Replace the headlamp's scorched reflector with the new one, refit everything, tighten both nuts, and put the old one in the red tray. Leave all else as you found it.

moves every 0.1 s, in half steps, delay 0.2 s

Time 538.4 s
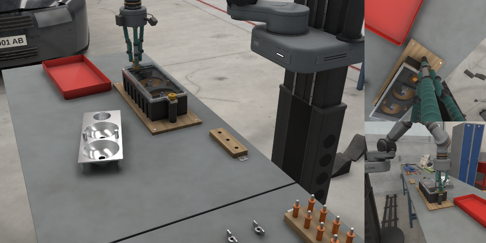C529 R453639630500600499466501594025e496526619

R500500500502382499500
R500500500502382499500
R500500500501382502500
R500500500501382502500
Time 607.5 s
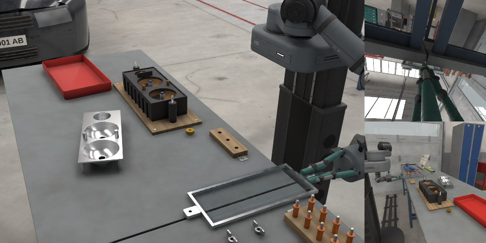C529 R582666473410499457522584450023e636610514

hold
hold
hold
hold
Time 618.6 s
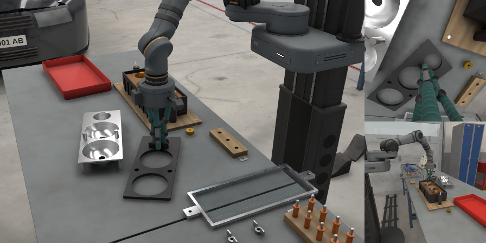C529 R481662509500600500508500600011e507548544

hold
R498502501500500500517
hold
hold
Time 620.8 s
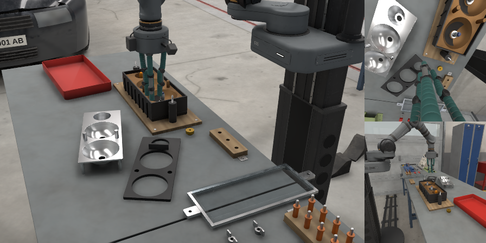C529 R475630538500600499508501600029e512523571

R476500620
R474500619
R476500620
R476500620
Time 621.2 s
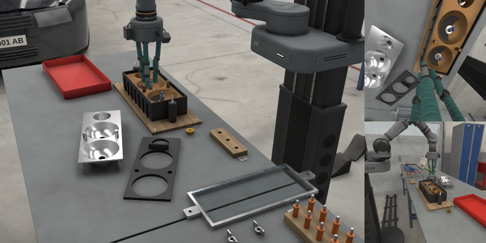C529 R470630564500600499508501600029e511521588

R476500620
R476500620
R476502618
R476502613
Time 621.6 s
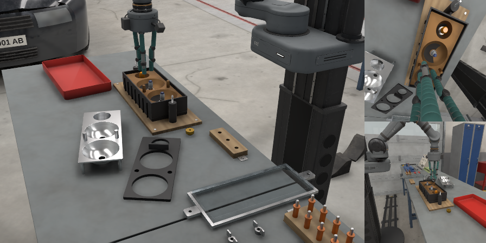C529 R465630587500600499508501600029e510520599

R478508606e495518562
R484528583
R490548553503500501500
R492554524
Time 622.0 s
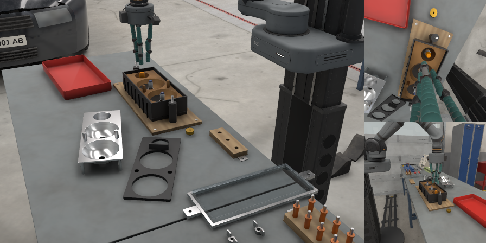C529 R461633613501600499508501600029e507524616

R496548506
R500540500
R502534499501502502471
R500520500
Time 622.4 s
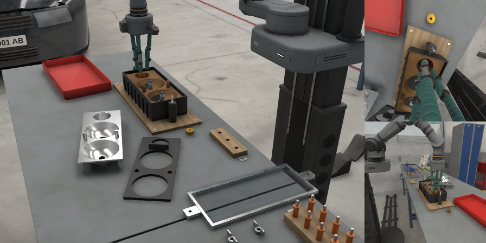C529 R460644616500600500508500600029e503530617

R499506498
hold
hold
R502500499
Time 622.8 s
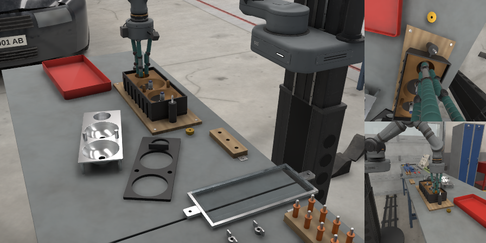C529 R459646616500600500508500600020e502531617

hold
hold
hold
hold
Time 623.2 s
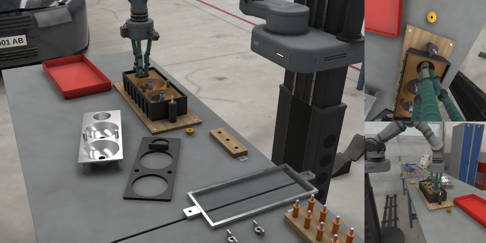C529 R459646616500600500508500600019e502531617

R502488499
R502472499
R502452499
R504444499
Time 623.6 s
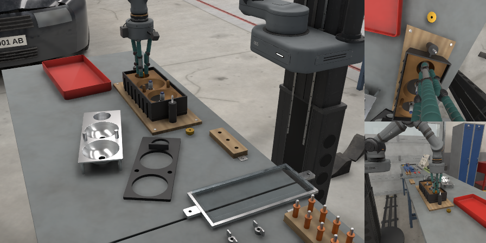C529 R459646616500600500509500600019e502531617

R505432496
R508420488
R527434464
R548458440
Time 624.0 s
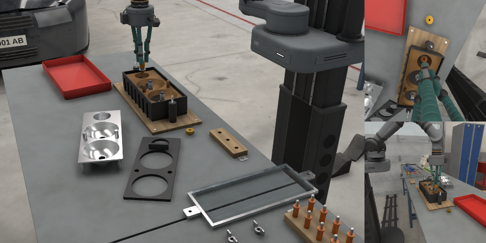C529 R461629615499600500509500600019e510521616

R564482419
R571494410
R574500406e540484459
R577500403
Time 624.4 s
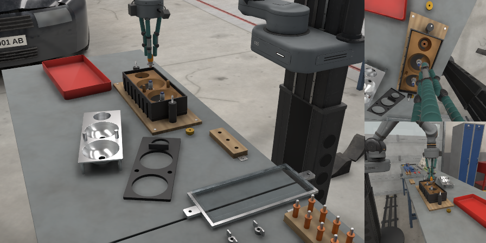C529 R473624599499600501508499600019e519513608

R578500405
R577502403
R575502404
R575500404
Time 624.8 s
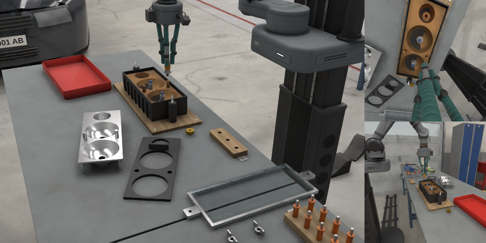C529 R490624578499600501508499600019e528510599

R577500403497498497500
R578500405
R576500406
R575500404
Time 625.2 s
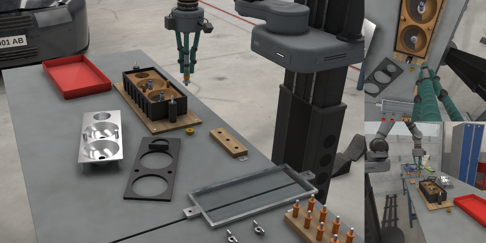C529 R506624557499600500508500600019e534508588

R575500404e525510448
R574504406
R565520422
R550542439
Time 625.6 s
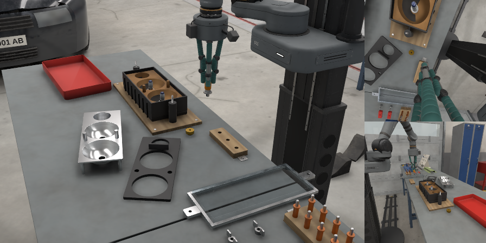C529 R520624539499600501508499600019e538509579

R528570460
R513586482
R503576497
R498552501
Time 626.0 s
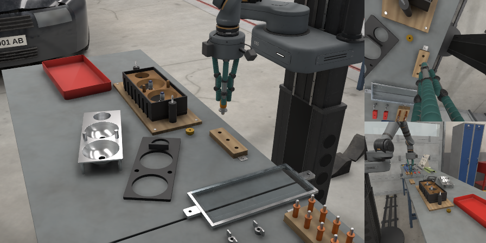C529 R530638527500600501508499600019e540517562

R498526501
R498508501
hold
hold
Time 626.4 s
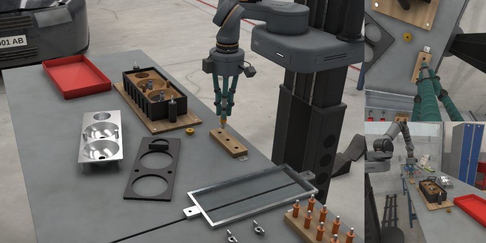C529 R530645527500600500508500600019e539522559

hold
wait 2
R492510507
R488520513
R490524512
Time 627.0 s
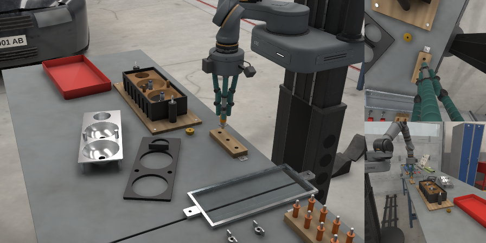C529 R530645527500600500508500600019e539522559

R496524506
R500524500
R501524497
R499514498
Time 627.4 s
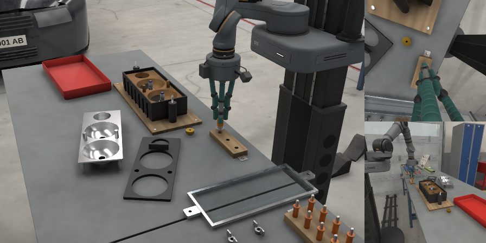C529 R528651530500600500508500600019e537525557

hold
hold
hold
R500500500500500500510
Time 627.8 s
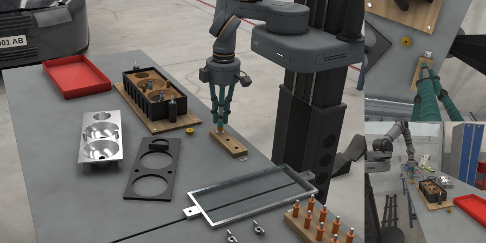C529 R528653529500600500508500600019e536527556

hold
hold
hold
hold
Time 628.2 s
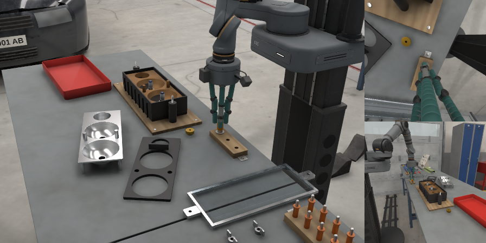C529 R528653529500600500508500600030e536527556

hold
R500476500
R500450500
R499430503
R495422508502500499496
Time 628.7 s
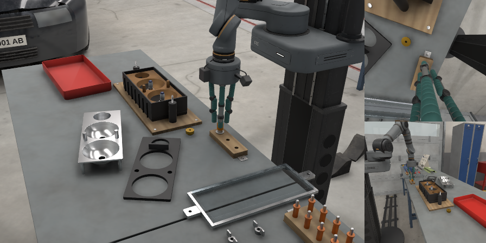C529 R528651529500600500508500600029e537525557

R481426522
R462440542
R442466567
R426488583
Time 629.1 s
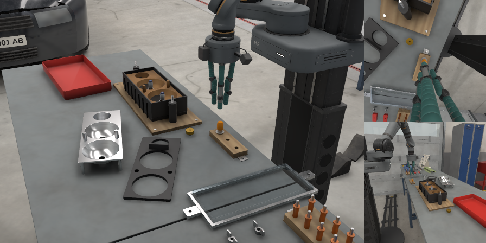C529 R525633533500600500508500600025e538513570

R418498590e472498562
R418500590
R421500591
R420502589
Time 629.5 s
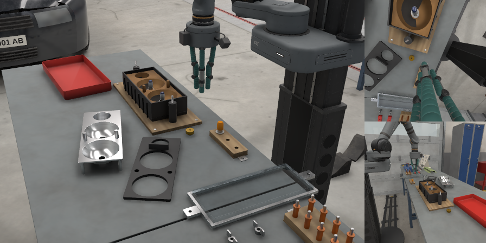C529 R511630548501600500508500600025e533512580

R418502590
R418500590
R418500590
R420502589
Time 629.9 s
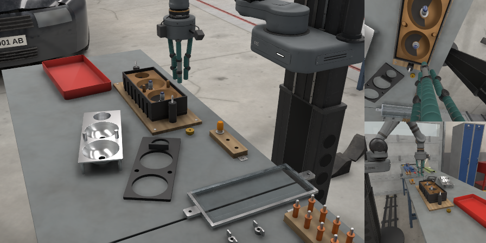C529 R492630570501600499508500600025e523513594

R423508586
R430518577501500504500
R448540556
R469560533e464542511
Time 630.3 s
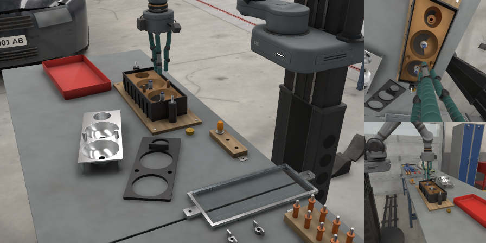C529 R475632589501600499508501600025e514517603

R486560514e471542502
R495550504e480530497
R499540498501500502500e485526495
R501534497501500502475
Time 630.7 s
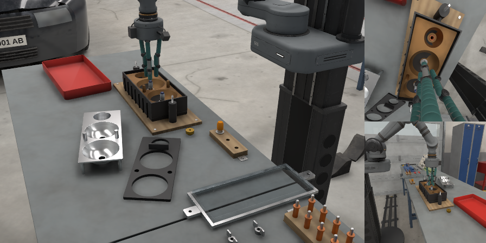C529 R469643596500600500508500600025e507526605

R499520498
R502508499500500500500
R500500500
hold
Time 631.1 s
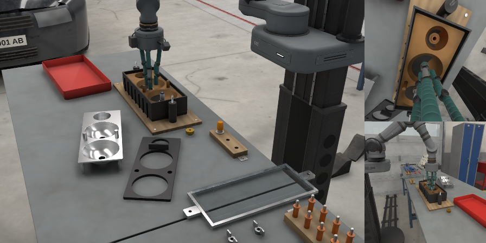C529 R469649595500600500508500600018e505529604

hold
hold
hold
hold
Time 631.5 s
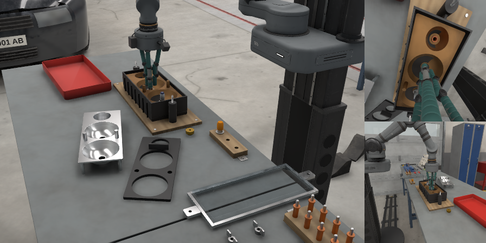C529 R469649596500600500508500600015e505529604

hold
R504486499
R504472499
R504450499
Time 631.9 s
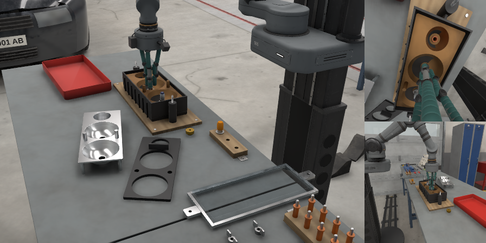C529 R469649595500600500508500600014e505529604

R504444499
R502432495
R510422486
R530434465
